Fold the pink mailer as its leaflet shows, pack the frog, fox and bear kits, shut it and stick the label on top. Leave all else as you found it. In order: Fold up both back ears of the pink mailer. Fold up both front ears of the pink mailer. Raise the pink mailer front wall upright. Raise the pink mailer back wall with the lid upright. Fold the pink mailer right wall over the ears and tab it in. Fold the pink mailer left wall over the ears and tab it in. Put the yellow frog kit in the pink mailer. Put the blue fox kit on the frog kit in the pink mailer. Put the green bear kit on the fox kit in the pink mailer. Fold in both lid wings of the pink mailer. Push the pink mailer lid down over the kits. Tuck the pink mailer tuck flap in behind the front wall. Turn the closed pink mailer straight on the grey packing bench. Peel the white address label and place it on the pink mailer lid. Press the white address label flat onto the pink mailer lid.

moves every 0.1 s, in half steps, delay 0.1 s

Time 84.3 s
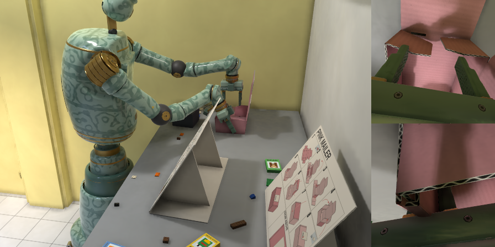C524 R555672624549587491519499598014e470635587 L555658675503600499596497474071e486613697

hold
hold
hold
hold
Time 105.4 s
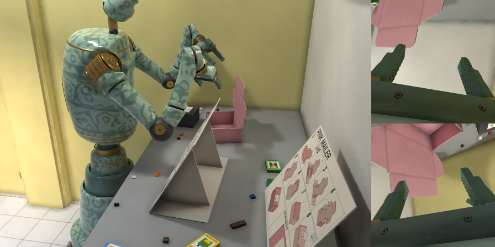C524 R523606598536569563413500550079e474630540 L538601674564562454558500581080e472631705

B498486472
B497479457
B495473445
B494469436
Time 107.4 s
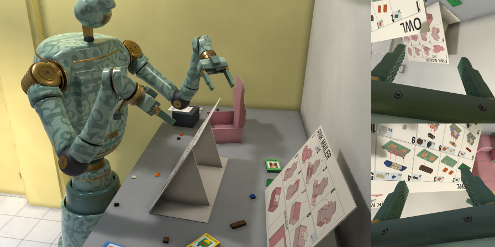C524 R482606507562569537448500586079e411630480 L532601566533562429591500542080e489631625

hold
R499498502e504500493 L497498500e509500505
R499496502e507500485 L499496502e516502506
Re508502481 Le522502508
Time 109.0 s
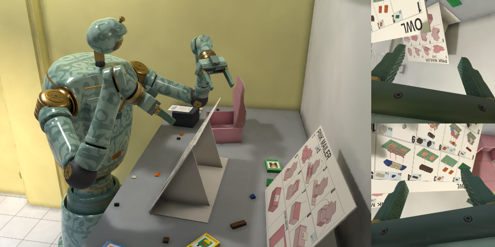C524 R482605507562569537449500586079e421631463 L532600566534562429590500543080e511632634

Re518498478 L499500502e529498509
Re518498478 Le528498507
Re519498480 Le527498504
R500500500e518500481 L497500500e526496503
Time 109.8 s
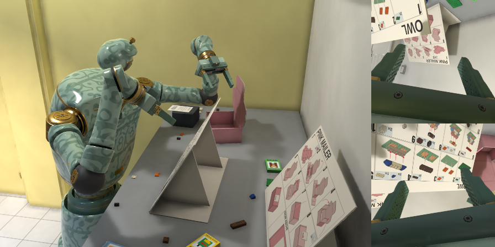C524 R482606507562569537449500586079e429630454 L532601566534562429591500543080e522631637

R500500500 Le507502501
hold
hold
hold
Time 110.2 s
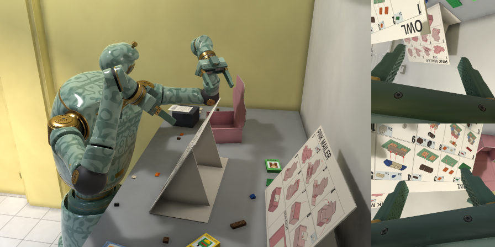C524 R482606507562569537449500586079e430629453 L532601566534562429591500542080e524631637

hold
hold
R503514468497498503504 L522502492505488507530
R504526436494496508500 L543502486510476513500
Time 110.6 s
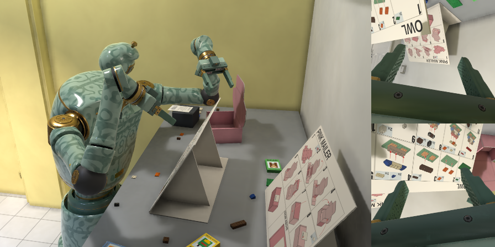C524 R482606507562569537448500586079e430629453 L533601566534562429590500543080e524631637

R505532419492496509500e455512476 L552502481512470517500e504452498
R506530420492496509500 L551500482510470516500
R507528423492496509500e458502481 L551500485510468516500
R505528424492496509500e465500486 L550500484510470516500
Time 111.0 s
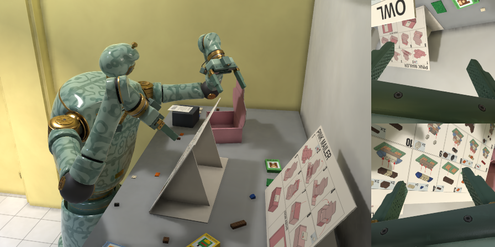C524 R483612490556575535445501584083e422633449 L544602563540572443578506562110e524622636

R505528421492496509500e470498489 L548502483510470516500
R507530423492496509500e475494490 L548504483510470516500
R507528423492496509500e475490490 L546508486510470516500e495456478
R505528421492498509500e476486491 L541512487510470516500e493456476
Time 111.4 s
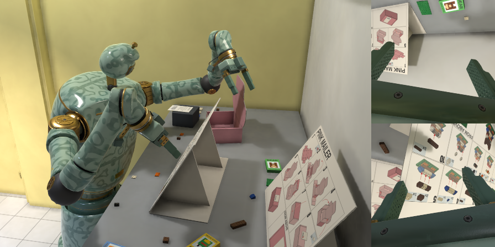C524 R485619473549580533442501582083e415632446 L554603559541581459562508578110e524614629

R504528423492498509500 L539516491511470515500
R505532424491496508500 L540522489511470515500
R509538427491496508500e498494499 L548544485510472513500
R512544432492496509500e502498501 L557566485510474513500
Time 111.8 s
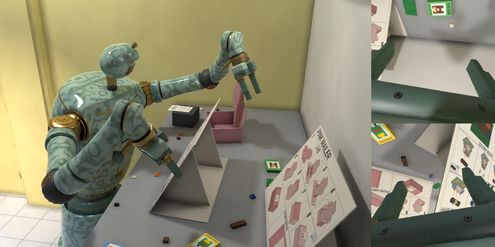C524 R486625456543585531440502580083e412630445 L563607557539589475542507590110e522606623

R514552439492498509500 L553588489508476512500
R515560445492498509500 L546600491508478512500
R520564454492496509500e518514507 L539604493507480511500
R524564458491496508500 L534604494507480511500
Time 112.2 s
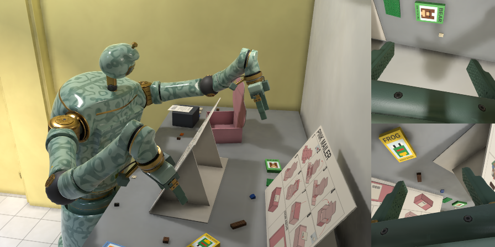C524 R489637443536589528437501578083e414632446 L574627554533594488525504597110e523611614

R531558463490496510500 L527602489505480509500
R535552470489494514500 L521600481506482508500
R542548475487494515500 L509594471503490505500e492548462
R548544477486494514500 L499586463502496501500e491550467
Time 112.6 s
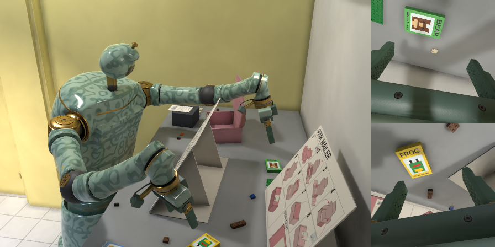C524 R496650435526594523434500575083e422633449 L579649551527596497512500599110e522620607

R548542480486494514500 L492582460500498500500
R545536483486494514500 L489574460500498500500
R529522490490496510500 L490546474
L495514491
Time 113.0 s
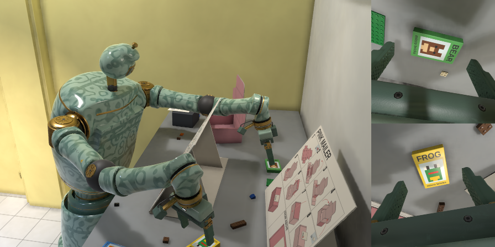C524 R506659431515598516430499572083e438629458 L578666543527596498510500599110e520630601

hold
hold
R502500501
hold
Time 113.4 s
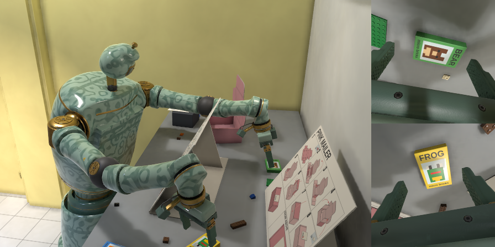C524 R506659430515598514430500572083e440628460 L578666542527596497510500599110e520631600

hold
L499496502
hold
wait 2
R505516509500500500497 L506508508
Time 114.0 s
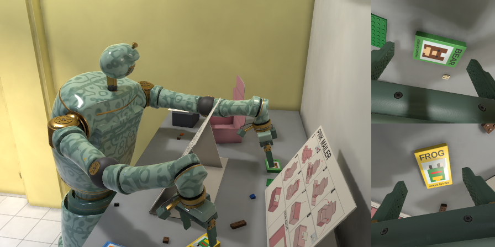C524 R507659430515598514430500572083e440628460 L578666543527596497510500599110e520631600

R510536516501502498500 L517518514500502500497
R512544517501502498497 L517526511
R509542515 L512524505500502500497
R507536511500500500497 L507524501500500500497
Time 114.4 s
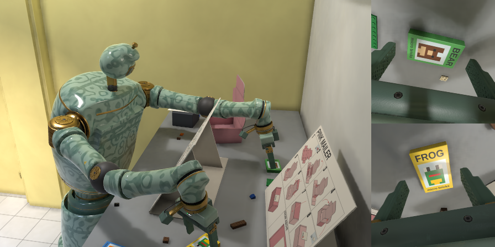C524 R508666433515598515431500572078e440633460 L580670545526596497511500599107e520632601

R505534507 L507524501
R502522504500500500497 L504516501500500497497
hold
R497496500500500500497
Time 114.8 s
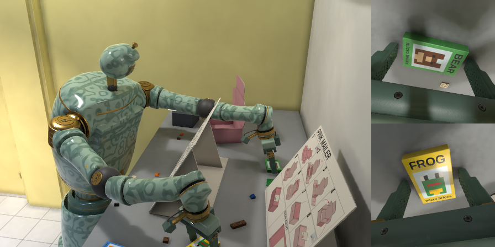C524 R510673434515598515431500572072e440637461 L582675545527596497511500599101e519634600

L499498502500500500497
R499498502500500500497
L498498499500500500497
R499498502500500500497
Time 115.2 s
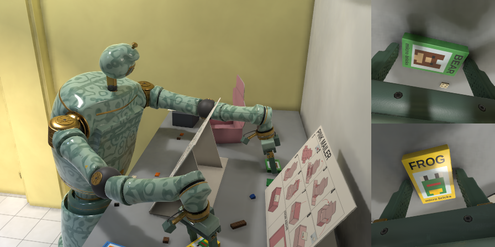C524 R510673434515598515431500572066e440637461 L582675545527596497511500599098e520634600

L500498500500500500497
R500498500500500500497 L499498502
L499498502500500500497
R499498502500500500497
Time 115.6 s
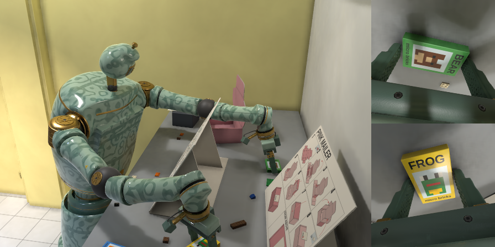C524 R510673434515598515431500573060e440637461 L582675545527596497511500599092e519634600

L499498502500500500497
R497500500500500500497
L498498499500500500497
R500498500500500500497
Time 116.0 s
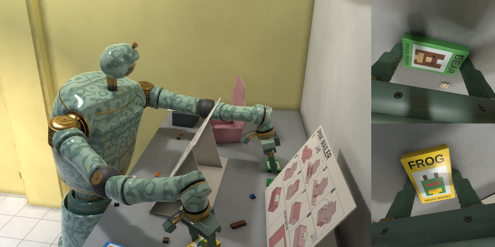C524 R510673434515598515431499572055e440637461 L582675545527596497511500599086e519634600

R500498500 L499498502500500500497
R499498502500500500497 L499498502
L499498502500500500497
hold
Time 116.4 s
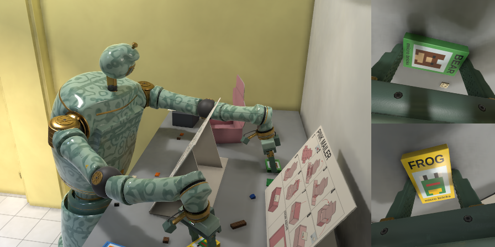C524 R510673434515598515431499572054e440637461 L582675545527596497511499599084e519633600

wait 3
R497496500
hold
R497496500
hold
hold
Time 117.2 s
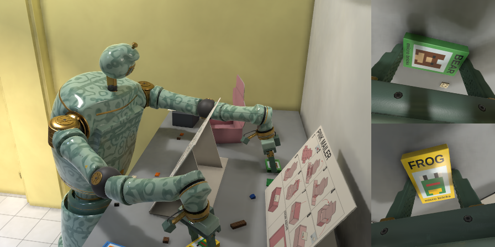C524 R509672434515598515431499573054e440637461 L582675545527596498511499599084e519633600

R496470502 L497476500
R492442504500502497500 L497452500
R475422508496506489500 L493436499497504500500
R455422517496508483500 L487432500494510501500
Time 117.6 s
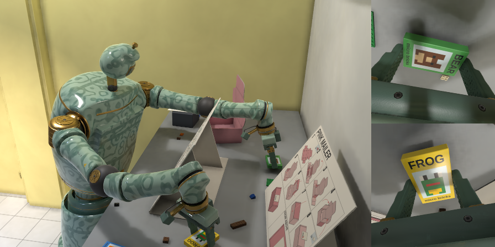C524 R508664435517598514432501573054e439635460 L582668545527596497512500599084e520631599

R440422523495510478500 L480424499492516501500
R433422528496514476500 L476416498489522501500
R431420531500518482500 L471414497487524503500
R431420534505520488500 L470414499487524503500
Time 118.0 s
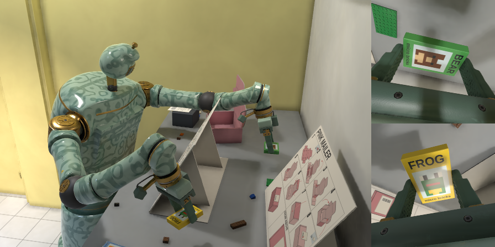C524 R496648440533594507440515579054e421637449 L578652544525596487525507597084e521626603

R435420535509522492500 L467418499489522501500
R438418537508524494500 L465418502488522498500
R445416548506526492500 L461420507491520492500
R459418559508526491500 L458424510496518486500
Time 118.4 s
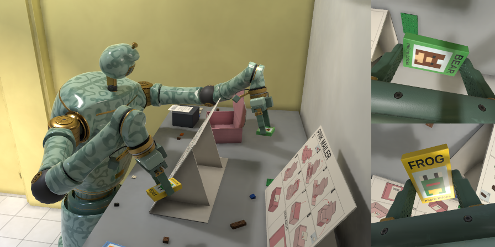C524 R482631447540591504456515588054e406629443 L571634543522594474540515590084e522621607

R479424573508528491500 L456428513500516482500
R495430584505530491500 L452428515501514477500
R509438590503530490500e532448511 L450430516501514477500
R517442592503528490500 L450430516499514479500
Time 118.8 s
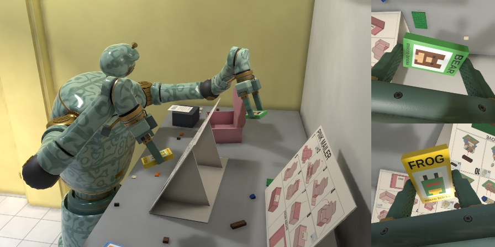C524 R479615463547588498477514596054e403617443 L561619546533590470552509585084e523616614

R521446590505526491500 L449432515499512479500
R522446593505526491500 L446434512501510477500
R522446593503528490500 L444434511505508475500
R520450586503526490500 L447438511506506477500
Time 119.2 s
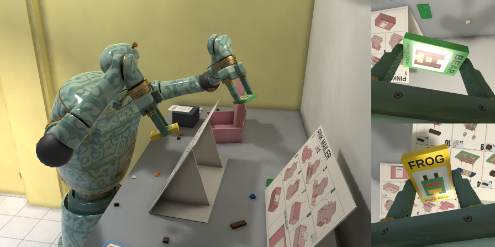C524 R483604483552585490498513599054e412603448 L551604548545583467560499580084e523608620

R511468553502516494500 L466462506503504487500
R502488520 L487486500501502496500
hold
hold
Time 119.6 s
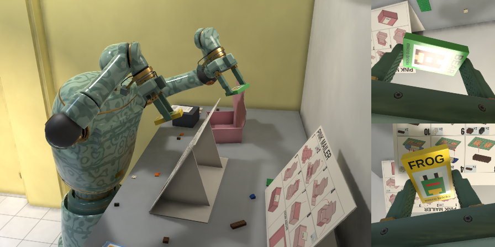C524 R486599492553583485509512599054e417592454 L545597549551580468562492578084e521601622

R499498502
L499500502
R500500500e504506498 Le499496504
Re503504497 Le498496506
